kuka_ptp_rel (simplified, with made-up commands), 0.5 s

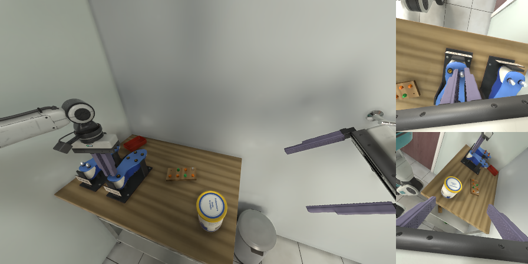R joints 43 53 -16 111 -70 90 -65, 424 -170 271, 8 78 -62, 91 20 36, 128. L joints 90 78 -90 102 90 -90 38, 417 437 120, 0 1 -100, -24 97 1, 14. Torso joints 252. Base. Camera 156 21 541, 81 20 -55, 24 -97 0

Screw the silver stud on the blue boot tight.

R: PTP_REL {A1 -0.10, A2 0.02, A3 0.05, A4 0.07, A5 -0.02, A6 -0.03, A7 -0.02}
L: PTP_REL {A1 -0.06, A2 -0.01, A3 0.01, A4 0.03, A5 -0.04, A6 -0.02, A7 -0.16}
L: GRIP(28.8)
